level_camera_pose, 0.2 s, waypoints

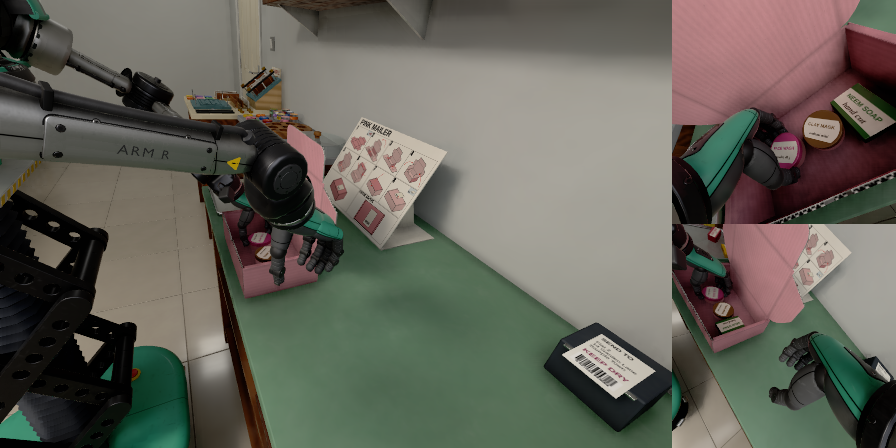R -38 290 376, -14 99 2, 56 7 83, 43, tips 15 18 125, 21 76 125, 4 76 125, -12 77 122, -27 78 109. L -154 434 670, 0 100 -1, -89 -1 -45, 53, tips 15 -12 124, 21 -81 125, 4 -80 126, -12 -74 122, -27 -76 109. Base. Camera 457, 5 49 87, 100 -9 0
R491573344486599502556507583043t500500500i500500500m500500500r500500500l500500500 L462609417500600499411499455053t500500500i500500500m500500500r500500500l500500500 B500500500

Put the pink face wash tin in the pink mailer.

Rr500499500l500499500 L462609417500600499411499455055i500498500m500498500r500498500l500498500
